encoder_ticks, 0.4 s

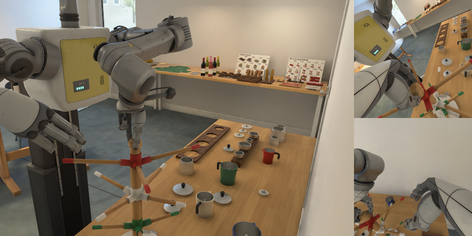R joints -20 80 30 111 -71 56 -155, 464 -402 492, 5 64 -77, 100 -9 -1, 58, tips 13 14 134, 26 88 136, 7 88 135, -11 43 71. L joints 105 2 -81 74 130 -105 -130, 459 -168 394, 0 -2 -100, 74 -67 1, 31, tips 14 -25 134, 25 -73 134, 7 -72 134, -11 -47 60. Torso joints 903. Base. Camera 905 -744 727, -45 83 -34, 87 48 2
1821,2963,2392,3311,1246,2688,284,58,13,14,134,26,88,136,7,88,135,-11,43,71,3242,2073,1130,2887,3529,848,571,31,14,-25,134,25,-73,134,7,-72,134,-11,-47,60,903,0,0,2048

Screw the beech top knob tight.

1824,2966,2388,3311,1245,2685,287,58,12,14,134,26,88,136,7,88,135,-11,43,71,3307,2048,1070,2945,3464,831,317,15,15,-37,131,24,-66,134,7,-69,133,-11,-46,60,903,0,0,2048
